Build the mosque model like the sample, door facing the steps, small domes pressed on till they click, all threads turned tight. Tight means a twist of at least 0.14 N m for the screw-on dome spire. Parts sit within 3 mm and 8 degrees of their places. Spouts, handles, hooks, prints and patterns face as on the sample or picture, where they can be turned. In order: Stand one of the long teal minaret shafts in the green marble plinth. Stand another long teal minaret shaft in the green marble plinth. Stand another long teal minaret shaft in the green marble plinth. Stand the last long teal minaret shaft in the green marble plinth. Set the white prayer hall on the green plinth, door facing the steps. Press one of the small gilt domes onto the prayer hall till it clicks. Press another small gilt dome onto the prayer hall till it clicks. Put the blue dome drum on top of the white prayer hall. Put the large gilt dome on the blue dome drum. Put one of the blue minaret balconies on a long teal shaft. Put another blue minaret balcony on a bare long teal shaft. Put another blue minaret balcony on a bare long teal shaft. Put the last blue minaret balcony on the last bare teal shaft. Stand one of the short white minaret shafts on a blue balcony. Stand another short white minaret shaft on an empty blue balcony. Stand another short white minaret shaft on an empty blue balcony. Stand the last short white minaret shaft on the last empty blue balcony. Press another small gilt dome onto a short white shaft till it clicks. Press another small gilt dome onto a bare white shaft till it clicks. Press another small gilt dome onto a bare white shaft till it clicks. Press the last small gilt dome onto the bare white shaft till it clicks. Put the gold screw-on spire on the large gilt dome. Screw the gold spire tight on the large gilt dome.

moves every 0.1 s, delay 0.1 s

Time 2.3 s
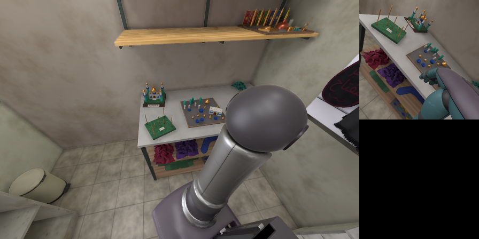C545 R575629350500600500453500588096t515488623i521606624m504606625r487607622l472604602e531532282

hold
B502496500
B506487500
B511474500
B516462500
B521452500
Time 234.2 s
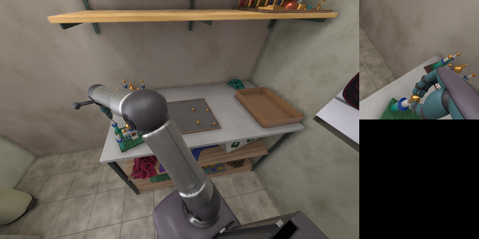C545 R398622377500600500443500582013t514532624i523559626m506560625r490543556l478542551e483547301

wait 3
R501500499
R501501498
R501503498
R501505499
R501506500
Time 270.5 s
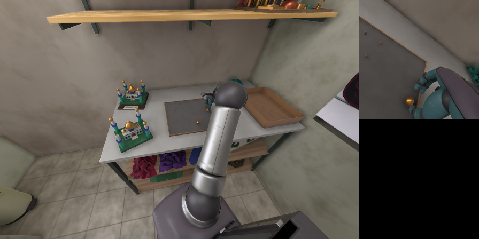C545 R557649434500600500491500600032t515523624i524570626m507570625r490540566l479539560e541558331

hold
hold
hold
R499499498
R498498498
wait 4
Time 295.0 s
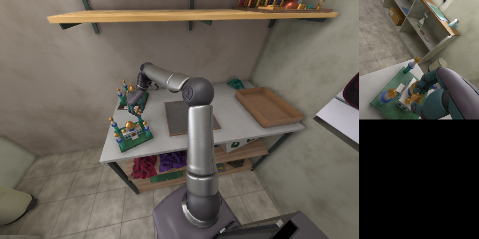C545 R441615377500600500425500433015t515531624i524561625m506562625r490543556l478542551e514554330

R456511487500484500500
R467519490
R479523494500495500500
R491517497
R497510498
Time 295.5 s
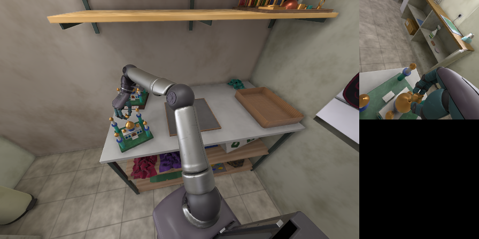C545 R425620373500600500441500419015t515531624i524561625m506562625r490543556l478542551e501564337

hold
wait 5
R502499500
hold
hold
R502499500499500501500
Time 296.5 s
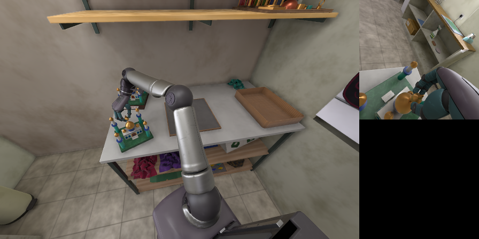C545 R424622373500600500442500419015t515531624i524561625m506562625r490543556l478542551e501564337

R503500500497500501500
R503501500496500501500
R502503500
R501505500
R501506499
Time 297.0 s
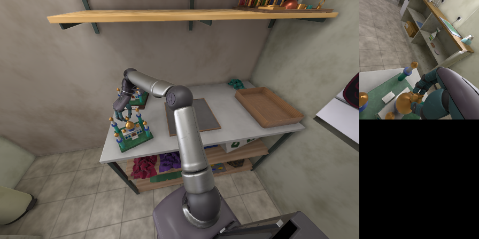C545 R425623373499600497442497419015t515531624i524561625m506562625r490543556l478542551e501565338

R501506499
R501506499
R501505500
hold
hold
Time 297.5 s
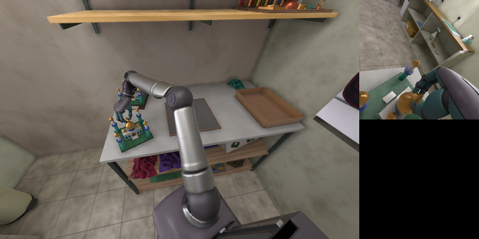C545 R425625373499600496442497419015t515531624i524561625m506562625r490543556l478542551e501566339

R501503500500508500500t502517494i499491497m499490496
R501505500500518500500t502518494
R501505500500535500500t502519494
R501505500500550500500i498491497
R501505499500561500500m500490496
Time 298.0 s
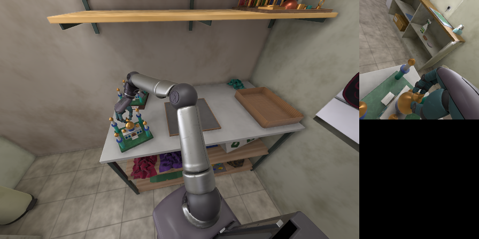C545 R424626373498600497420497439014t516531624i524560625m505561625r490543556l478542551e507559334

R501504499500567500500
R501505499500569500500
R501505500500568500500
R502505500501564500500
R502505500501559500500
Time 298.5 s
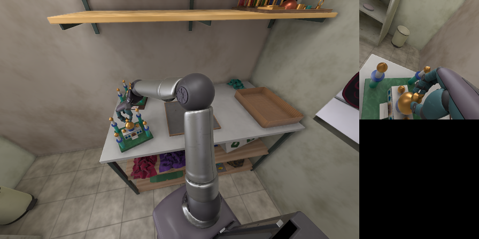C545 R424626373497600498401498517014t516531624i524560625m506561625r490543556l478542551e511545317

R501505500501555501500
R501505500501551501500
R501505500501548501500
R501505500500547500500t500519493m500492496
R501505500500549500500
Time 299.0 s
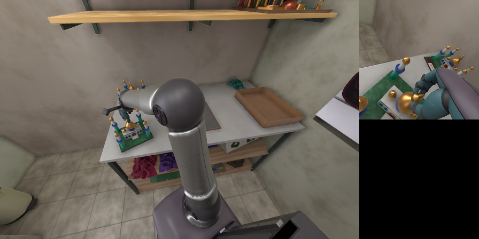C545 R424626373497600501442497582014t515531624i524560625m506561625r490543556l478542551e498538293

R501504500501551500500
R501504501501557499500
R501503501501562499500
R501503501501566499500
R502503501502568499500t503519494m500491497
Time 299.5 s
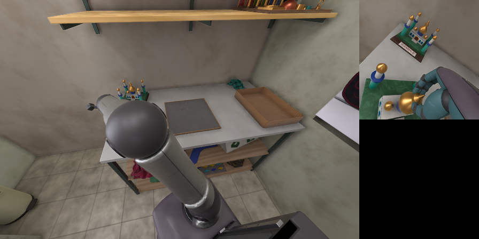C545 R424626374498600502515498599014t513531623i524559624m506561624r490543556l478542551e479544283

R502503501501569499500
R502503501501569499500
R501504501500569499500t505520494
R501504500500568499500
R501502500499558499500
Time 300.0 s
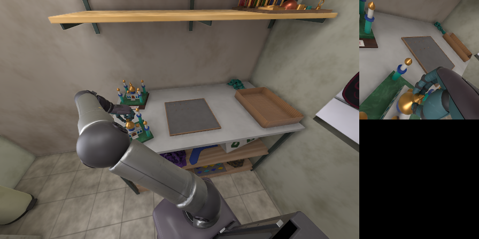C545 R425626374501600503589497546015t513531624i524559624m506561625r490543556l478542551e458562290

R501499500499544499500
R502498500499528499500
hold
hold
R502499500
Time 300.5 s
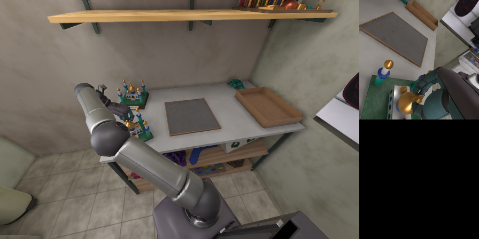C545 R425626373504600502600496508015t514531624i524560625m506562625r490543556l478542551e453573301

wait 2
Rt503512497i499495499m500494498
Rt501502500i500499500m500499500
Rt500498500i500502500m500502500
Rt500497500i500504500m500504500
Rt501495500i500507500m500506500r500499501l500499501
Rt501495500i500507500m500506500r500497503
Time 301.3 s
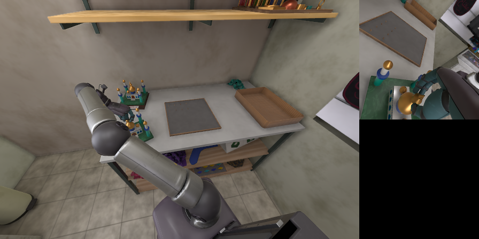C545 R425626374504600502600496507023t514527624i524564625m506566625r490542556l478541551e453573301

Rt501497500m500503500r500498506l500499504
Rr500499504l500499504
R501499499500497500500r500500503l501499506
R502499498500490500500r500500502
R502498497500478501500r500500502l500500503
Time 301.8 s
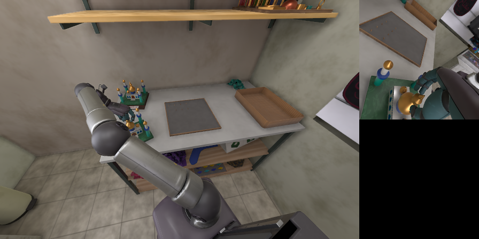C545 R425626373504600502600496508030t514524624i524569625m506569625r490540562l478540557e453573301

R503498497500461501500t501501500r500500502l500500502
R502498498500447501500r500500502
R502499498501437500500r500500502
R502499498501433500500r500500502
R502499498501432500500
